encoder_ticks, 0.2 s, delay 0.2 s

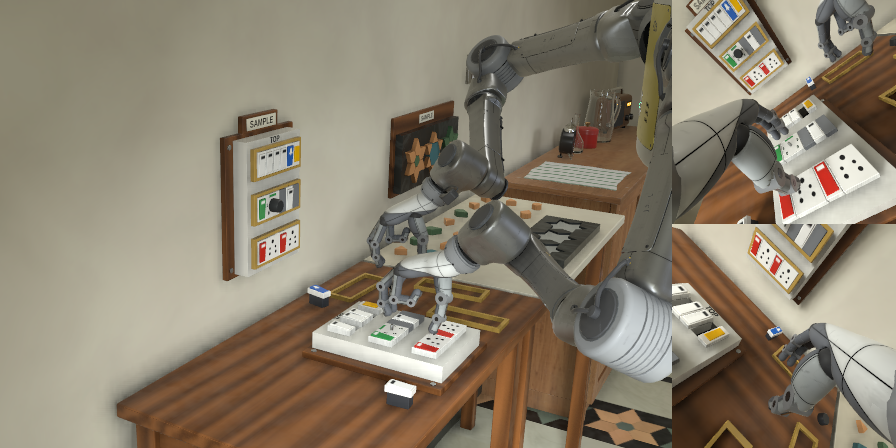R joints 65 46 -110 117 12 -69 117, 544 -120 99, 0 0 -100, 100 0 0, 59, tips 12 13 134, 26 88 135, 7 88 135, -11 43 71. L joints 10 38 -61 122 -13 -65 62, 473 118 88, 17 -5 -99, -95 25 -17, 69, tips 12 -9 134, 26 -93 135, 7 -94 135, -11 -43 71. Torso joints 870. Camera 269 1413 647, 25 -92 -29, -96 -26 2
2784,2570,801,3382,2186,1258,3383,59,12,13,134,26,88,135,7,88,135,-11,43,71,2167,2486,1359,3436,1896,1307,2755,69,12,-9,134,26,-93,135,7,-94,135,-11,-43,71,870

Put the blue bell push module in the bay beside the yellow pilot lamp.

2783,2534,833,3319,2219,1238,3412,59,13,13,134,26,88,135,7,88,135,-11,43,70,2160,2548,1382,3457,1954,1320,2759,68,12,-9,134,26,-93,135,7,-93,136,-11,-43,71,871
